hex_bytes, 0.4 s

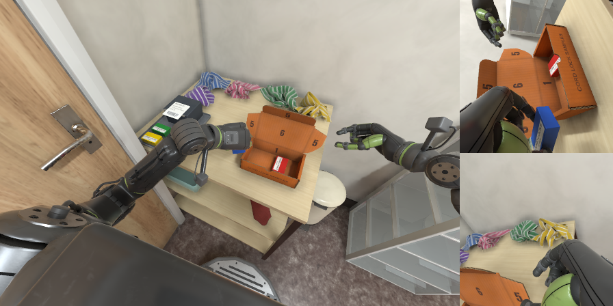R 327 380 359, -76 53 37, 44 1 90, 21, tips 15 21 124, 16 72 125, 6 43 75, -10 40 66, -22 39 60. L 23 431 390, 4 74 68, -100 4 1, 24, tips 15 -20 124, 15 -73 125, 6 -45 63, -10 -42 56, -22 -42 51. Base. Camera 1335, 0 78 63, 100 0 0

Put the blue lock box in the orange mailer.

7FD8017FD800800800C6D80080080080080080080080080080080080080080080088851A7E7A6B83EAA0E7F800800800800800800800800800800800800800800800800800800
